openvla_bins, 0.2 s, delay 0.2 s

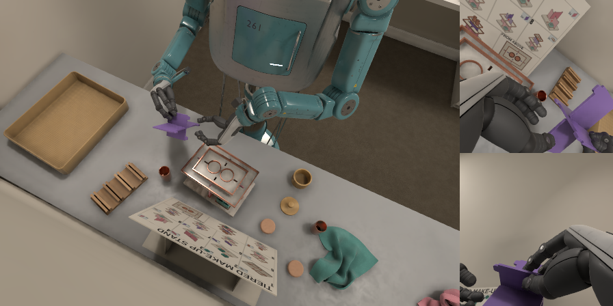R -176 -120 866, 46 87 -16, -40 4 -91, 0, tips 16 41 125, 25 55 125, 4 53 125. L -89 -79 864, -89 -23 41, 10 -95 -31, 24, tips 15 -27 125, 23 -66 126, 6 -66 125. Base. Camera 1009, 6 -44 -90

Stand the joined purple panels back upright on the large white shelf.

128 128 128 128 128 128 0 128 128 128 128 128 128 128 128 128 116 126 133 128 128 128 64 128 128 128 128 128 128 128 128 128 128 128 128
